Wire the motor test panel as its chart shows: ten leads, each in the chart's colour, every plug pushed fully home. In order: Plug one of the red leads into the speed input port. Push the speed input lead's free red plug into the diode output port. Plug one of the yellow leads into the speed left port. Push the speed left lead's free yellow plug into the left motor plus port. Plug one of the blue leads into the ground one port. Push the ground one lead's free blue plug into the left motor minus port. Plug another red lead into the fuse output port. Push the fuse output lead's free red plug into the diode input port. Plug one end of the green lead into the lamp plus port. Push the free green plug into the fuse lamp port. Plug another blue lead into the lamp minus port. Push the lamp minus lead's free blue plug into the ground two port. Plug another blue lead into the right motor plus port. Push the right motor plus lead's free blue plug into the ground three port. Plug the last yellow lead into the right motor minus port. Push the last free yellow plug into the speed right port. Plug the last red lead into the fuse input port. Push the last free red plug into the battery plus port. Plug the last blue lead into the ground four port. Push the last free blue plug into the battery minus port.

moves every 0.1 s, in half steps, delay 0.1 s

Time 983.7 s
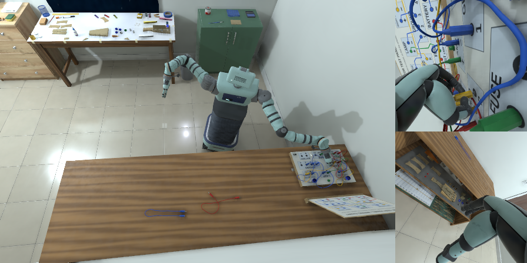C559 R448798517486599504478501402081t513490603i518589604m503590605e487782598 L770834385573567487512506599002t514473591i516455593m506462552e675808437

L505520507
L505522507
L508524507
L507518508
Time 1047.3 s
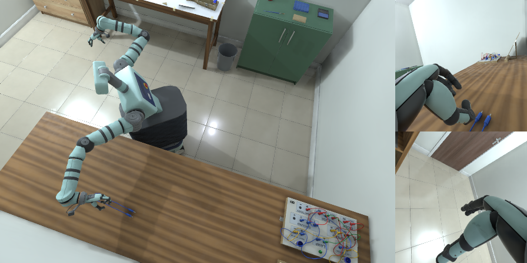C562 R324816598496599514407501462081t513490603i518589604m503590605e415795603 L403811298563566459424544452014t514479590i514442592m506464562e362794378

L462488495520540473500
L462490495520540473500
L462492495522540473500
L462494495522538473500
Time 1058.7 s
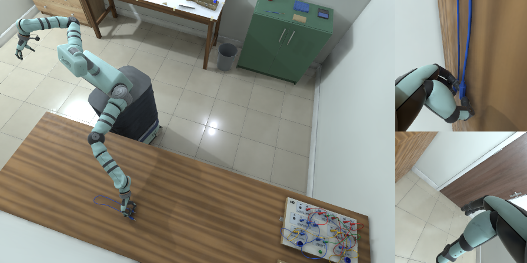C562 R222800543489599509443501418081t513490603i518589604m503590605e291779604 L431846296561572468546500589006t514474590i515447591m506464562e376793386

Lt500498500
Lt500498500i500505500
Lt500497500
Li500505500
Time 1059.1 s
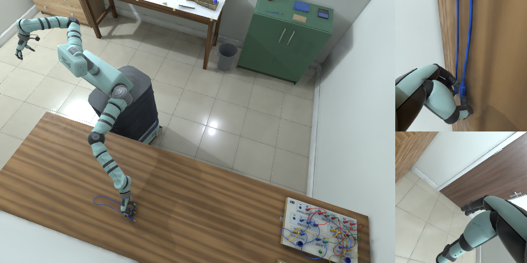C562 R222800543489599509443501418081t513490603i518589604m503590605e291779604 L431846296562572468546500589003t514473590i515450592m506464562e377793386

Lt501494497i501507496
Lt502486492i503514491m500500498
Lt504479486i505520484m500500497
Li504519486
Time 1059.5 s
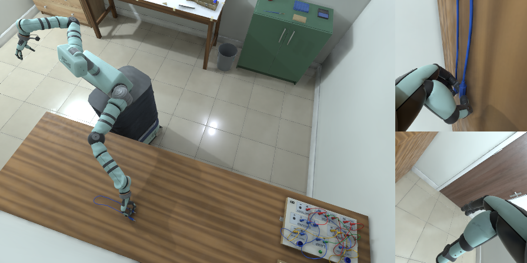C562 R222800543489599509443501418081t513490603i518589604m503590605e291779604 L432846296562572468546500589001t514472590i515451591m506464561e377793386

Lt504478486i505521485m500500497
Lm500500497
Lt503479486
L504500501m500500497
L506484503e500484500
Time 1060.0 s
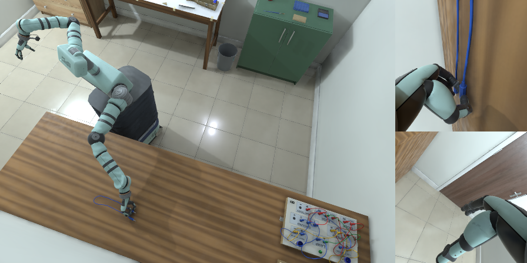C562 R222800543489599509443501418081t513490603i518589604m503590605e291779604 L431846296562572468546500589001t514471591i515451592m506464557e377793386

L511464510e496470501
L523442525500492500500t503481488i504518487m500500498e489456505
L540428544500484500500t502485491i503515491m500500498e484446510
L556434562500476500500t502487492i503513492e484450512
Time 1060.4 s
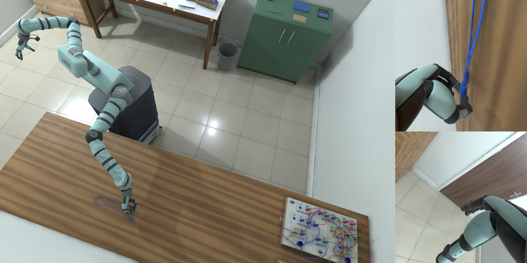C562 R222799543488599509443501418081t513490603i518589604m503590605e291779604 L436837299563572471542500591001t515471591i515452592m506464554e375786386

L566448574500470500500t502485490i503514490m500499499e486460510
L572462579500468500500t502483489i504516488e491470509
L576474579502468500500t502481487i504518486e497478506
L577482582502466500500t503479486i505520485e506484501
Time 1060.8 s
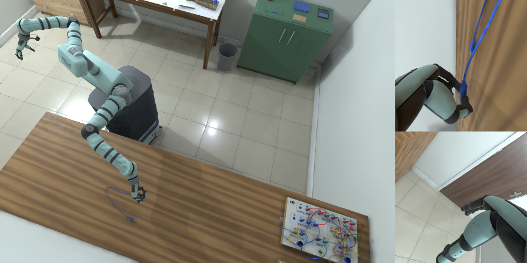C562 R222799543488599509443501418081t513490603i518589604m503590605e291779604 L450826316567572484522501598002t515472591i515452592m506463553e373777388

L579490584500466498500t503478485i505520484e510490497
L579498584500466498500
L579504584502466500500
L579512584502466500500
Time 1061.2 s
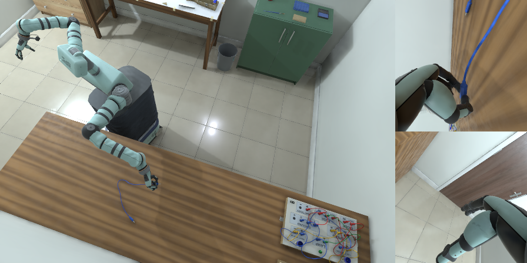C562 R222800543489599509443501418081t513490603i518589604m503590605e291779604 L467825334569572502497500600002t516472591i515452592m506463553e375774388

L577522582500466500500e530514488
L572530577500466500500e534516487
L567536570502468500500e536524487
L555544556502472498500e532528488
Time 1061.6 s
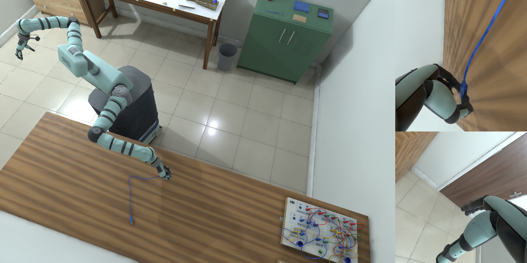C562 R222800543489599509443501418081t513490603i518589604m503590605e291779604 L484831352566572519472500596002t516472591i515452592m506463553e382777385

L542548544500476498500e528532490
L528546530500482500500e521534493
L516540518500488500500t502479485i505519485
L509530511500492500500t501481487i504518487
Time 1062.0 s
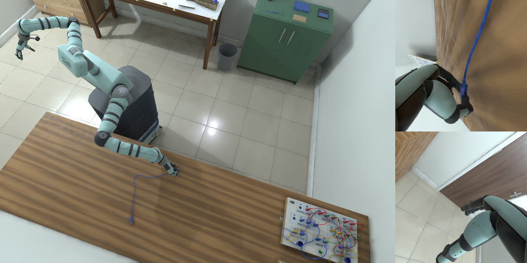C562 R222799543488599509443501418081t513490603i518589604m503590605e291779604 L492841361563572530456500590002t516472591i515452592m506463553e389784383

L505522505t500485490i503514491m500499499
L502510502t499489493i502510494
hold
Lt501487492i503512492
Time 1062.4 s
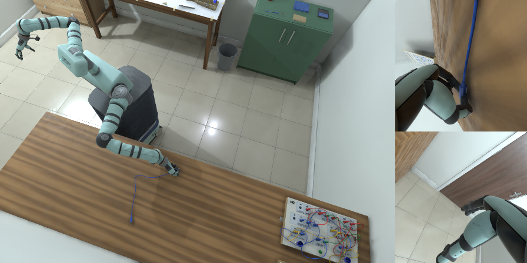C562 R222799543489599509443501418081t513490603i518589604m503590605e291779604 L492846362562572532454500589002t514472590i515452592m506462552e390788383

Lt502485491i503515490m500500501
Lt502487493i503513492
L502500500t501495498i501505498m500501500
Lt500501500i500499500m500500499
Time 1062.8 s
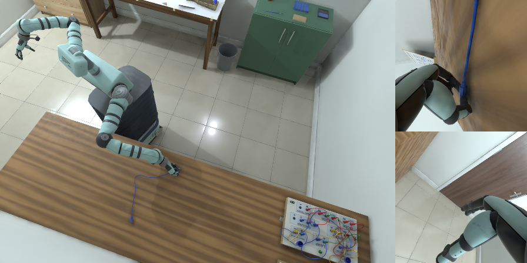C562 R222800543489599509443501418081t513490603i518589604m503590605e291779604 L493846362562572532454500589002t514472590i515452592m506462552e390788383

Lt500501500
Lt500502500i500497500
Lt500503500
L502496500t500506501i499493500m500500502
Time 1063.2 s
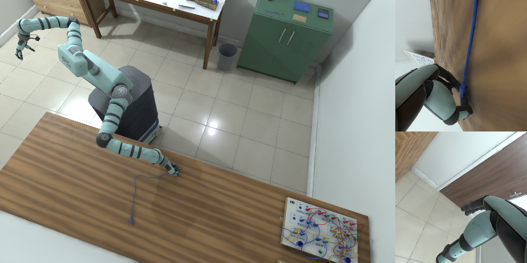C562 R222800543489599509443501418081t513490603i518589604m503590605e291779604 L493846362562572532454500589005t514474590i515450591m506462551e390788383

L496484497t500507501i498490500m500501505
L489470494t500504500i499492500
L477466491t500501499i499497500m500502506
L469466488m500501506
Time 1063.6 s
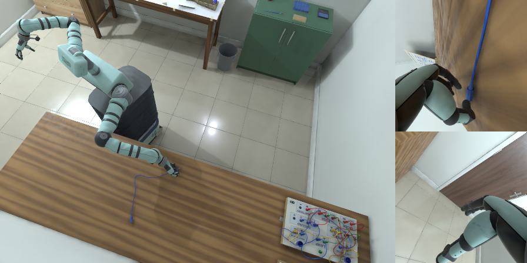C562 R222799543488599509443501418081t513490603i518589604m503590605e291779604 L491842361562572532454500589015t514480591i514441592m506463556e389785383

L468466485i500501500
L470470484m499500503
L481482489
L494492497
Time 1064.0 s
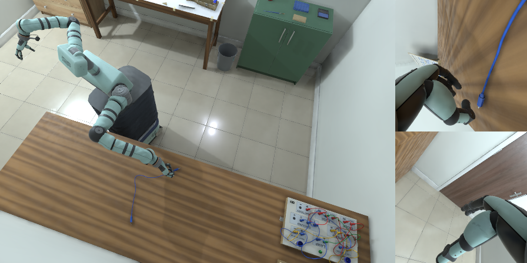C562 R222800543489599509443501418081t513490603i518589604m503590605e291779604 L484835357562572532454500589013t514479590i514442592m505464561e384775385

hold
hold
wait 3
L501500504
hold
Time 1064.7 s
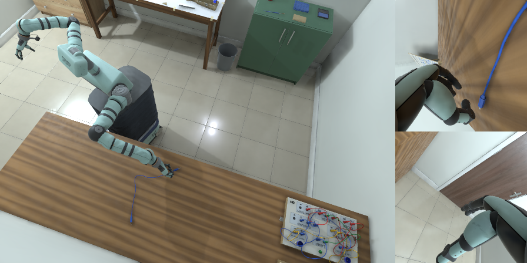C562 R222799543489599509443501418081t513490603i518589604m503590605e291779604 L483835357562572532454500589013t514479590i514442592m505464562e384773386

hold
L496482501498498498500
L492468503495496493500
L489470505486486484500
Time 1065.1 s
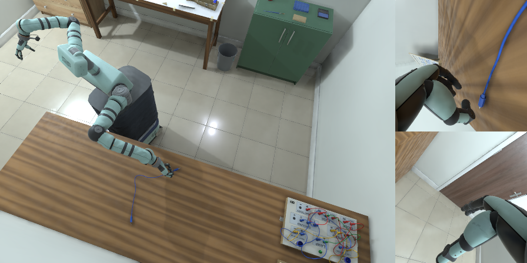C562 R222799543488599509443501418081t513490603i518589604m503590605e291779604 L483834357562572532454501589013t514479590i514442592m505464562e383772386

L489478505475476474500
L487484504470472468500
L485488504468470467500
L485490504466468467500
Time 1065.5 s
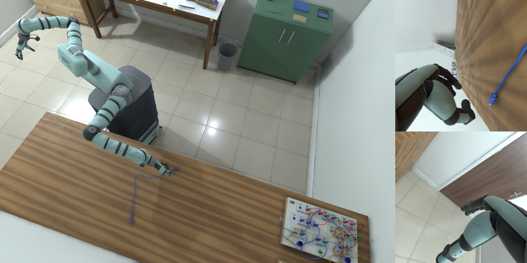C562 R222800543489599509443501418081t513490603i518589604m503590605e291779604 L480829358570565531443524579013t514479590i514442592m505464562e374779388

L485490504466468469500e477536507
L485492506466468469500e483540504
L485494504464468471500
L486494502464470471500
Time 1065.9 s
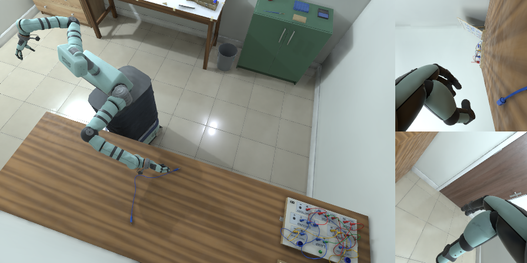C562 R222800543489599509443501418081t513490603i518589604m503590605e291779604 L477826359576556533436557552013t514479590i514442592m505464562e369786389

L485494504463470473500
L485496506461468474500
L485496504461468476500
L487496504461470476500
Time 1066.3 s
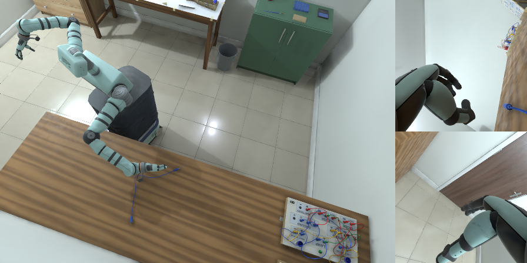C562 R222800543489599509443501418081t513490603i518589604m503590605e291779604 L473825359579549536443580517013t514479590i514442592m505464562e369795389

L487498504463472479500
L489498505470478484500
L494498503479484491500
L497498504488492496500
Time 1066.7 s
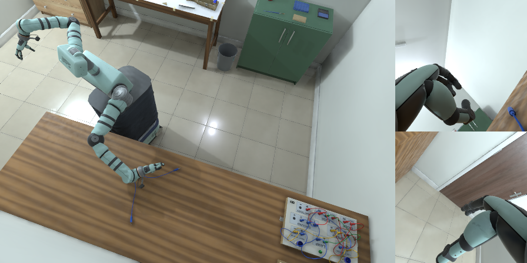C562 R222799543489599509443501418081t513490603i518589604m503590605e291779604 L470825360579547538456588483013t514479590i514442592m505464562e373801388

hold
hold
L502496500
B500501500
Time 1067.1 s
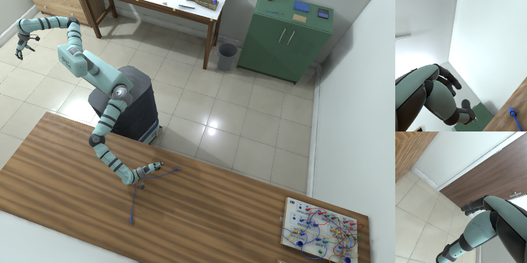C562 R222800543489599509443501418081t513490603i518589604m503590605e291779604 L469825360579548539458588477013t514479590i514442592m505464562e374802388

B497509500
B493523500
B489536500
B487541500
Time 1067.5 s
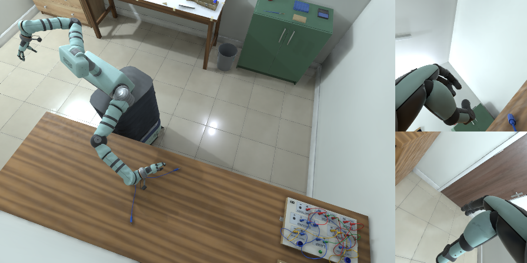C562 R228801542489599509443501418081t513490603i518589604m503590605e296779603 L475824358579547539459588476013t514479590i514442592m505464562e379801386

B488538500
B492526500
B496511500
hold
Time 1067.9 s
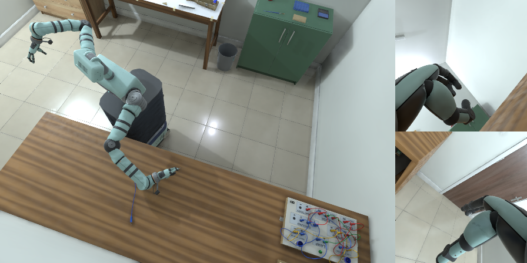C562 R245798536488599510443501418081t513490603i518589604m503590605e312779598 L492826353578548539458588477013t514479590i514442592m505464562e395801381

hold
hold
hold
hold
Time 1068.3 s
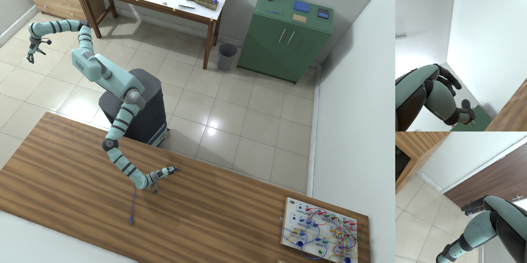C562 R243800537489599509443501418081t513490603i518589604m503590605e312779598 L490825354579548539458588477013t514479590i514442592m505464562e395801381

hold
hold
L495496503490494497500
L494498503481488493500
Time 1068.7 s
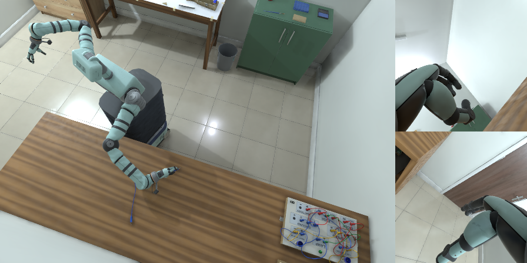C562 R243800537489599509443501418081t513490603i518589604m503590605e312779598 L490825354579548539459588476013t514479590i514442592m505464562e395801381

L492500503471480490500
L489500505461474487500
L487500506458472486500
L487500508455470488500
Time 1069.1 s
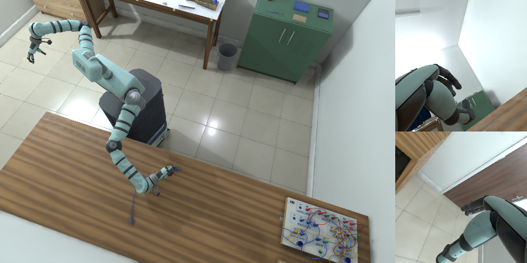C562 R243799537489599509443501418081t513490603i518589604m503590605e312779598 L487825355577551539473581448013t514479590i514442592m505464562e399803380

L487502508455470490500
L485502506455470492500
L487504508454470496500
L489504509454470498500
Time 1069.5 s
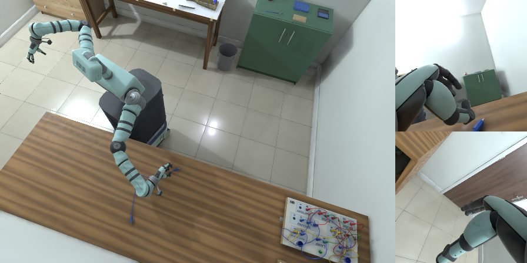C562 R243799537489599509443501418081t513490603i518589604m503590605e312779598 L483827356572558537494559419013t514479590i514442592m505464562e406802378

L489506509456470500500
L489510509455470502500e513466496
L490512511455470504500
L492514511456470508500
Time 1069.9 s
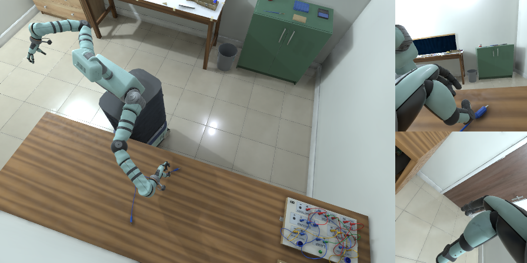C562 R243800537488599509443501418081t513490603i518589604m503590605e312779598 L480830357565570530515527405013t514479590i514442592m505464562e409795377

L497518510460474509500
L501520508467476507500
L505520507479484507500
L507518505489492505500
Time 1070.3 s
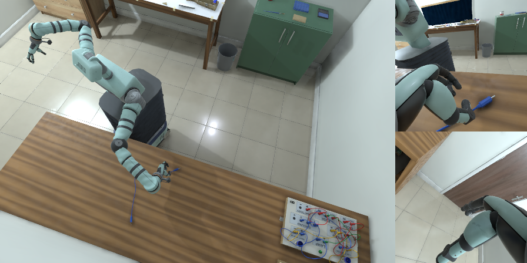C562 R243799537489599509443501418081t513490603i518589604m503590605e312779598 L479835358556580521533502406013t514479590i514442592m505464562e410791376

L505510505
L502502502
L500498502
hold
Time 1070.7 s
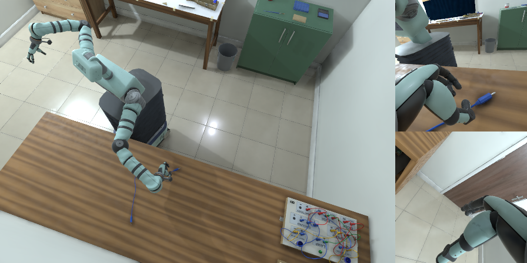C562 R243799537488599509443501418081t513490603i518589604m503590605e312779598 L480837359554582520535500406013t514479590i514442592m505464562e412792376

L504500503500498500500
L520514505500488500500
L535526509500478502500
L539528513500482502500
L534524515
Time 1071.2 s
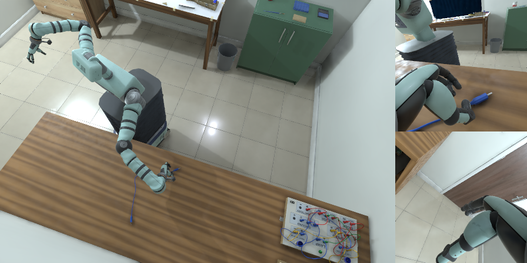C562 R243800537489599509443501418081t513490603i518589604m503590605e312779598 L484840360552582525544500410013t514479590i514442592m505464562e419794376

L522518513
L513516510
L507512505
L504506503
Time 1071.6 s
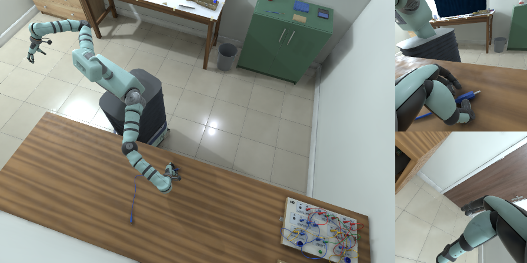C562 R243799537489599509443501418081t513490603i518589604m503590605e312779598 L489846362551582527546500411013t514479590i514442592m505464562e424798376

L504502503
L502500502
hold
Lt500500501
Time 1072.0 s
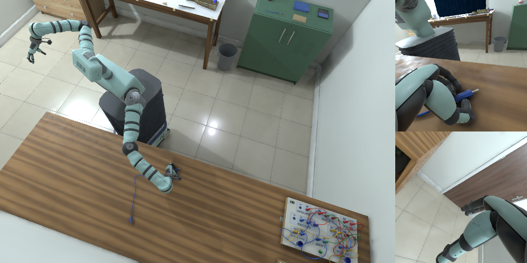C562 R243800537489599509443501418081t513490603i518589604m503590605e312779598 L489847362551582526546500411013t514479590i514442591m505464562e424799376

Lt500498501i500502501
Lt501496500i501505500
Lt501495500
Li500505500
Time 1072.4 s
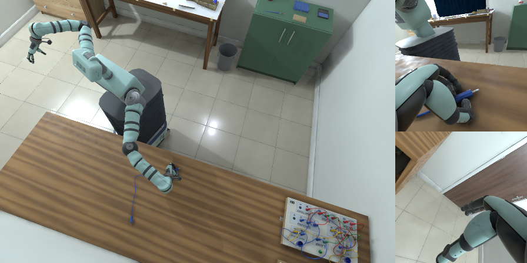C562 R243800537489599509443501418081t513490603i518589604m503590605e312779598 L489847362551582526546500411011t514478591i514444592m505464562e424799376

Li500505500
Lt499503500i500505500
Li501505500
Li501505500
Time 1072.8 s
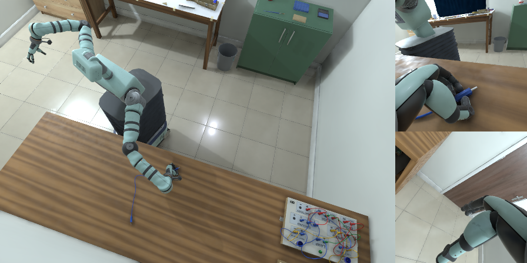C562 R243800537489599509443501418081t513490603i518589604m503590605e312779598 L489847363551582526546500411005t515475590i515449592m505464562e424799376

Li500505500
Li500505500
Lt500497499i501503498
Lt501488496i502510493m500499499
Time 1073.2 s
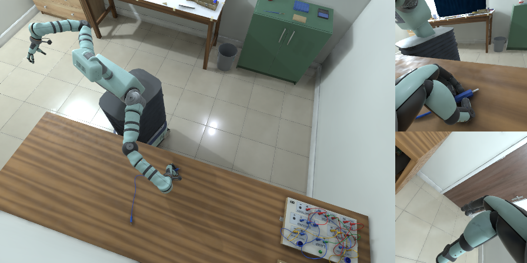C562 R243800537489599509443501418081t513490603i518589604m503590605e312779598 L489847363551582526546500411006t515478590i516454592m505464562e424799376

Lt502480491i504516487m501500497
Lt501486494i502512492
Lm500500497
Lt501486492i503514489m500500497
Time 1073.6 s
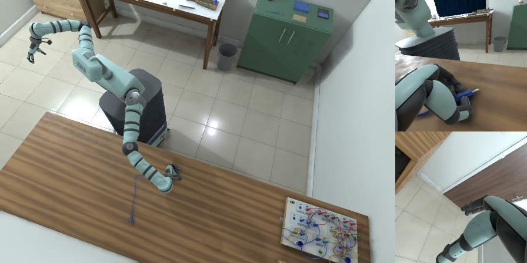C562 R243799537488599509443501418081t513490603i518589604m503590605e312779598 L489847362551582526546500411002t515474590i516455591m506464559e424799376

Lt502484491i504516487
Lt502482489i504518485m500500497
Lt502481488i504519484
L502496502i505519484m500500498
